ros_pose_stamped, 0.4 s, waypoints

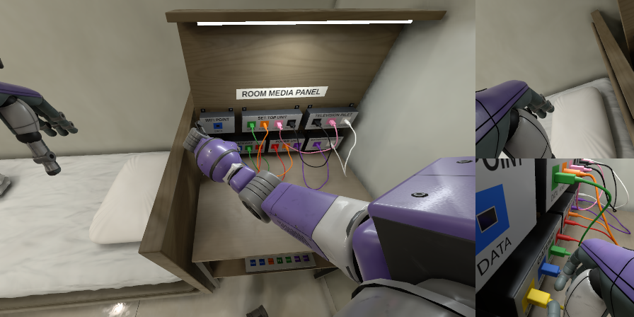R 618 -233 875, 46 -17 -87, -38 -92 -2, 7, tips 18 31 107, 18 63 108, 6 44 74, -10 40 66. L 468 152 1187, 0 0 -100, -100 0 0, 96, tips 15 12 123, 21 -106 124, 4 -106 125, -13 -107 122. Base. Head -27 46. Camera 130 -36 1376, 62 -31 -72, -45 -89 0
right_pose: {position: {x: 0.6176, y: -0.2329, z: 0.8746}, orientation: {x: 0.949, y: -0.191, z: 0.248, w: 0.039}}
right_gripper: {position: 0.0071}
right_thumb: {thumb_x: 0.0177, thumb_y: 0.0311, thumb_z: 0.1066}
right_index: {index_x: 0.0180, index_y: 0.0628, index_z: 0.1081}
right_middle: {middle_x: 0.0064, middle_y: 0.0436, middle_z: 0.0743}
right_ring: {ring_x: -0.0100, ring_y: 0.0400, ring_z: 0.0659}
left_pose: {position: {x: 0.4682, y: 0.1525, z: 1.1870}, orientation: {x: 0.707, y: -0.707, z: 0.001, w: 0.000}}
left_gripper: {position: 0.0960}
left_thumb: {thumb_x: 0.0151, thumb_y: 0.0120, thumb_z: 0.1231}
left_index: {index_x: 0.0211, index_y: -0.1057, index_z: 0.1242}
left_middle: {middle_x: 0.0040, middle_y: -0.1062, middle_z: 0.1253}
left_ring: {ring_x: -0.0125, ring_y: -0.1069, ring_z: 0.1215}
base: {forward: 0.0000, left: 0.0000, turn_left: 0.000}
head: {pan: -0.467, tilt: 0.799}

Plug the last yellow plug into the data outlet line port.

right_pose: {position: {x: 0.5984, y: -0.2283, z: 0.8909}, orientation: {x: 0.951, y: -0.184, z: 0.245, w: 0.031}}
right_gripper: {position: 0.0145}
right_thumb: {thumb_x: 0.0167, thumb_y: 0.0261, thumb_z: 0.1066}
right_index: {index_x: 0.0170, index_y: 0.0678, index_z: 0.1081}
right_middle: {middle_x: 0.0063, middle_y: 0.0432, middle_z: 0.0746}
right_ring: {ring_x: -0.0100, ring_y: 0.0400, ring_z: 0.0660}
left_pose: {position: {x: 0.4682, y: 0.1525, z: 1.1874}, orientation: {x: 0.707, y: -0.707, z: 0.001, w: 0.000}}
